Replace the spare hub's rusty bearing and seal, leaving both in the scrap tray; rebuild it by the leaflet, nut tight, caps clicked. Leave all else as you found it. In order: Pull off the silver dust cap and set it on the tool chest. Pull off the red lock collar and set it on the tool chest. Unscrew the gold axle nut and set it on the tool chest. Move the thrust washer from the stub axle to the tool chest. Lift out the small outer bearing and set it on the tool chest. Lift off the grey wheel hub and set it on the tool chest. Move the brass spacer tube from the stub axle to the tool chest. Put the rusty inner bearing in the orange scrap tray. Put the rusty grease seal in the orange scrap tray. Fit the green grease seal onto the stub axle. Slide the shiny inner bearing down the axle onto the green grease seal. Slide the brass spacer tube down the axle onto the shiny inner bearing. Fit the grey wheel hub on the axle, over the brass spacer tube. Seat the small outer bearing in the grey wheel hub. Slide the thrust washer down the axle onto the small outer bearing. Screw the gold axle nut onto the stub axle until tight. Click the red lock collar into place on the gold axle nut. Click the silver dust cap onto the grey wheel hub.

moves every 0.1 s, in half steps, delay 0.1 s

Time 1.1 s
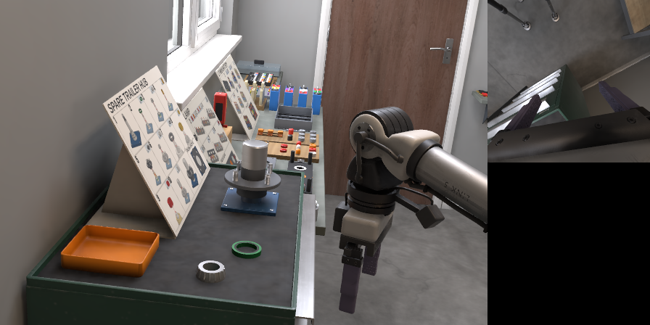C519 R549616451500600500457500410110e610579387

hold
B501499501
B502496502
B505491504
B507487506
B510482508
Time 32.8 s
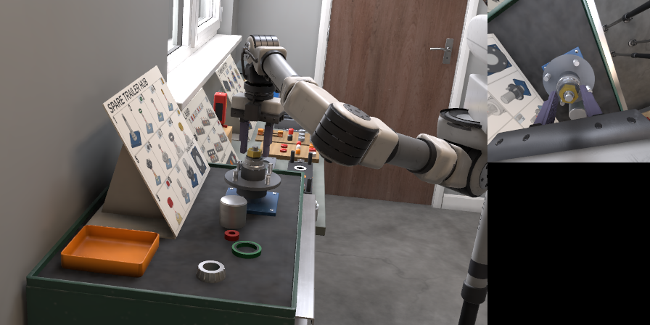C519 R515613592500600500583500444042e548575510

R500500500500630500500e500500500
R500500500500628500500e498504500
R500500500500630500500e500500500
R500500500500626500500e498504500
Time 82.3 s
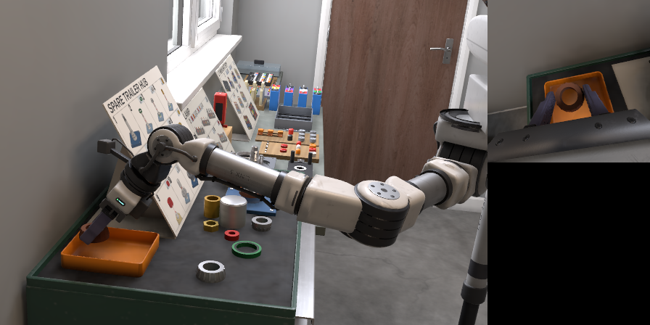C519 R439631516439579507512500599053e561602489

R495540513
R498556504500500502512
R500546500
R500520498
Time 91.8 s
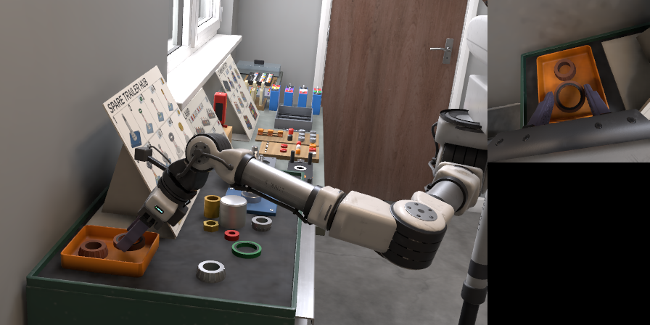C519 R455636516439579507512500599057e574607479

R500532500
R500516500
hold
hold
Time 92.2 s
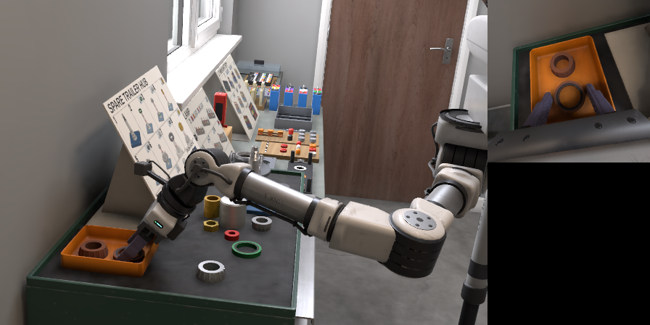C519 R455640516439579507512500599068e574609479

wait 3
R504480500
R510460503500502500503
R537446510500506500500
R568446517500508500500
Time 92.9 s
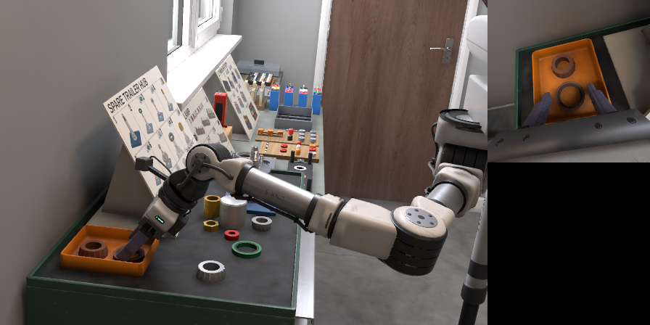C519 R456635517439579508513500599068e576606478

R593456522500512500500
R603468527500514500500
R608482531500516500500
R610488530502516500500
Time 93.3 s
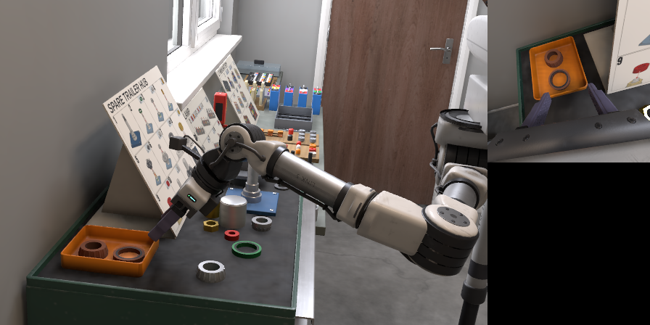C519 R472627520439578512519500598071e586605473

R610496530502518498500e576522478
R610504530502516498500
R606514531500516498500
R599522528500512498500
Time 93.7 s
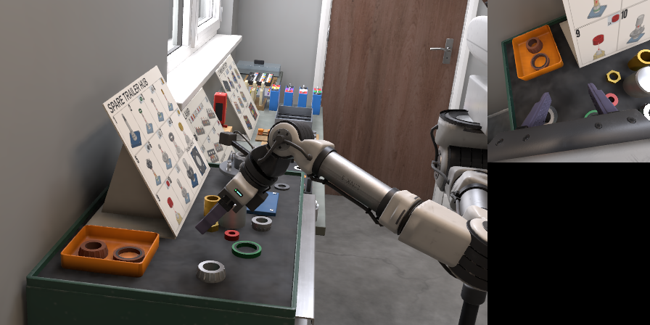C519 R497626527441578519531500595071e605609468

R575532520500510498500
R548536513
R521528506502504500500
R508516501
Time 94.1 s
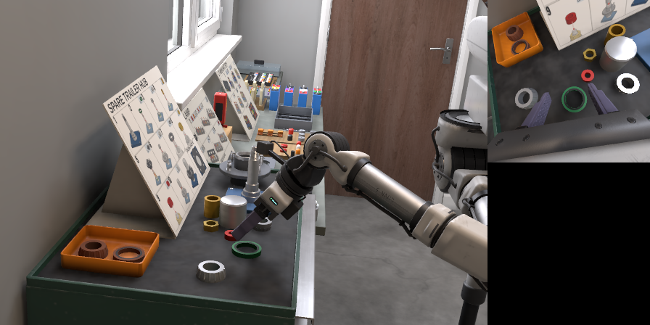C519 R510632530442579522536500593071e615614467

hold
hold
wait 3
R496504502
R496514504
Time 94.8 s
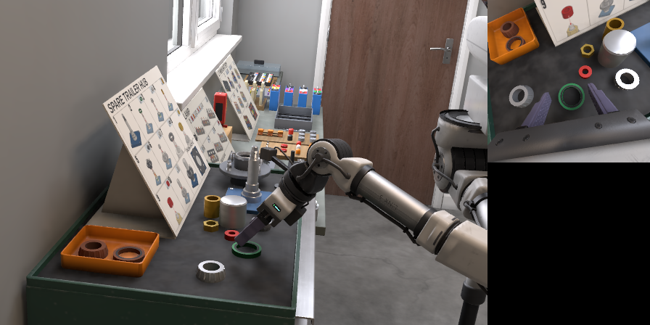C519 R510634530442578523537500593071e615615467

R496530504
R498542502
R500534500
R502518500500500500460
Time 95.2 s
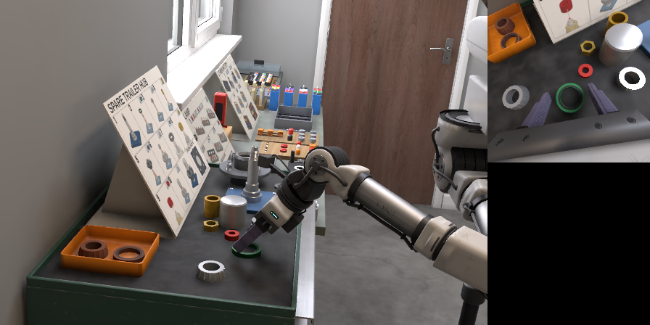C519 R510640531442578523537500593071e616619468

R500506500500500500460
R500502500500500500460
hold
R500500500500500500460
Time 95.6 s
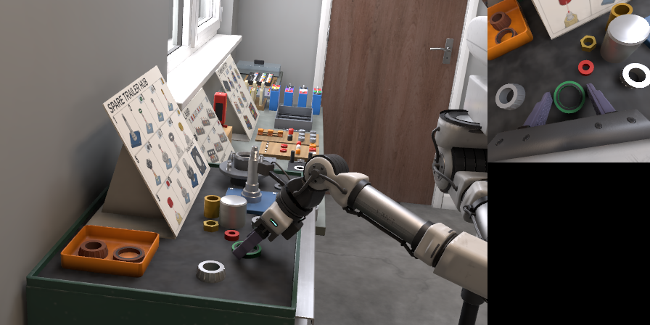C519 R510641531442578523537500593056e616619468

R500500500500500500490
R500500500500500500490
R500500500500500500490
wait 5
R500478502
R501454510500498500500
R501428528500494498500
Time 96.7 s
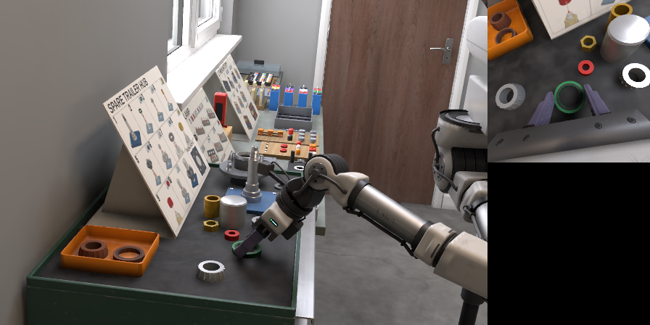C519 R510639531442578523537500593056e615617467

R501416548500492498500
R501414568498490500500
R505422580500488502500
R506432590500488502500
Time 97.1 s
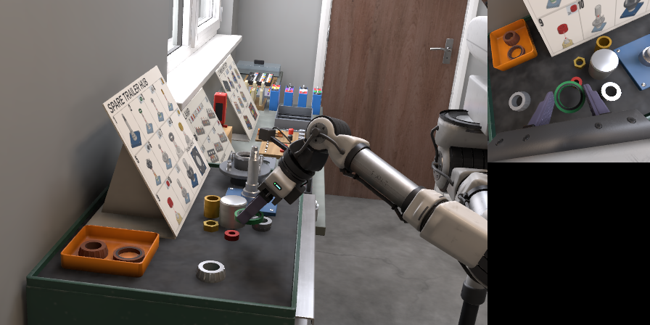C519 R510622542441579519531500595056e602602468

R504438594500488500500
R504444598500488500500
R505450602500486500500
R505456604500486500500
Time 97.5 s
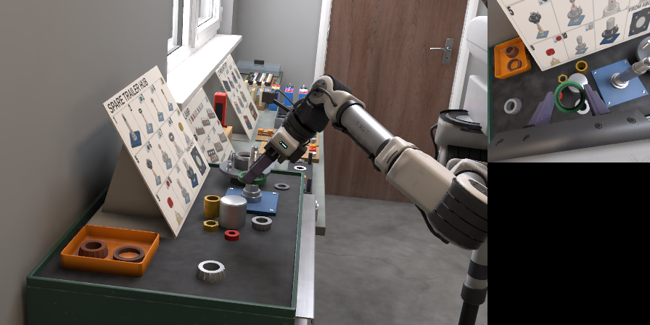C519 R512610561440578514523500597056e584586476

R503460606500488500500
R505468604502490500500
R505478600502492500500
R505492582500494500500
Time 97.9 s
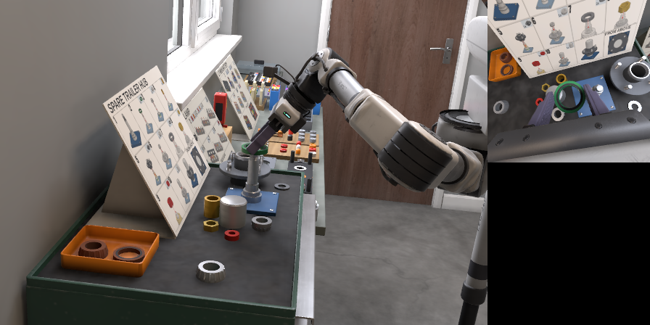C519 R513603582439579509514500599056e567570491

R502506558
R501510528500498502500
R501508510
hold
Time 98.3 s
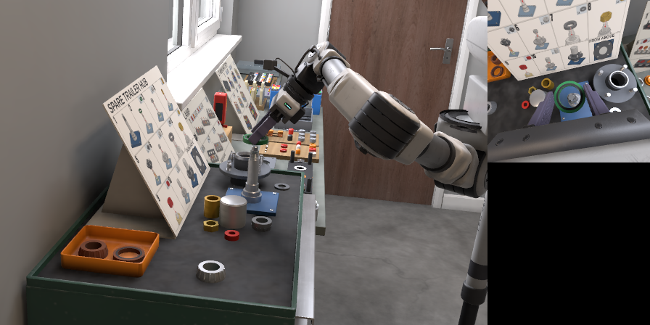C519 R513604592438578507512500599056e561567498

R500502500
hold
hold
hold
R500520500
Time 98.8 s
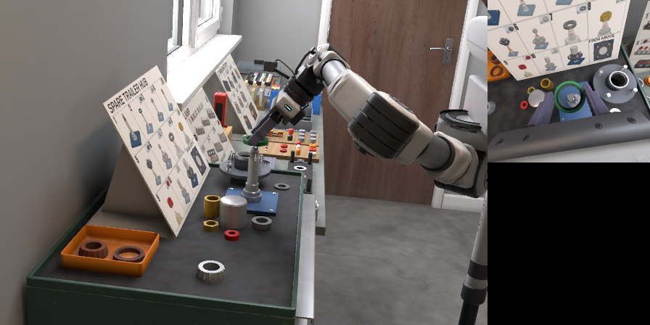C519 R513604592438578507512500599056e561567498

R500542500
R500566500
R500578500
R500586500
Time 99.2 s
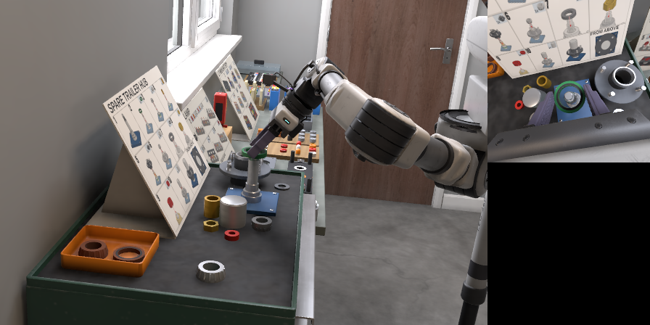C519 R513613592438578507512500599056e560569498

R500584500
R500572500
R502556500
R502542500
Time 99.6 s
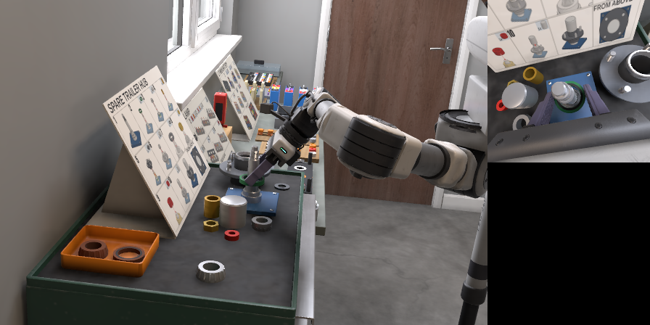C519 R513630592438578508512500599056e557577497

R502532500500500498515
R500520500
R498510500
hold
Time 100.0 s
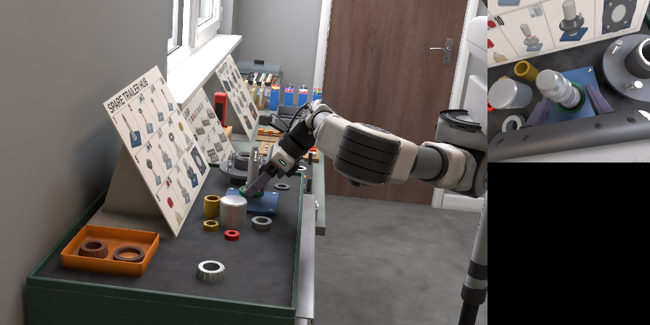C519 R513635592439579507512500599071e556579498

R500502500
hold
hold
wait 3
R500484500
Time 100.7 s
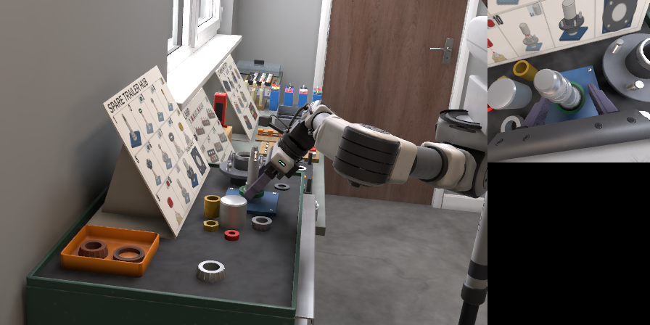C519 R513635592439579507512500599071e556580498

R500464500
R500438498
R500420500
R500408500
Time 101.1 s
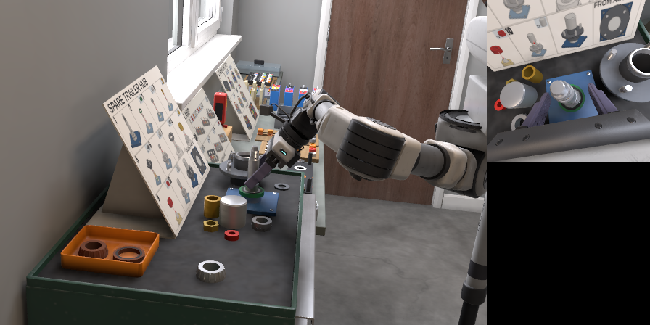C519 R513624592439579507512500599071e558575497

R500408500
R500416500
R498428496500500500497
R493446475
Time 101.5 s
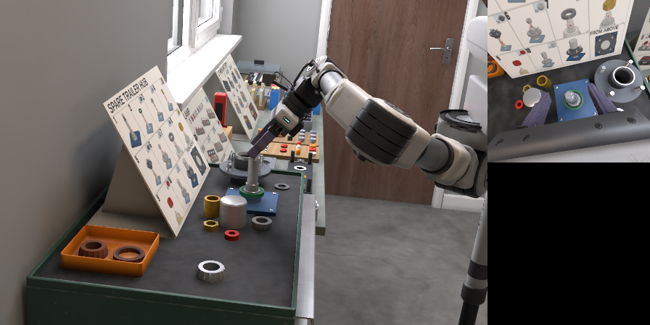C519 R513607592439579507512500599071e561568498

R488462445
R481480414
R476494392
R475506382
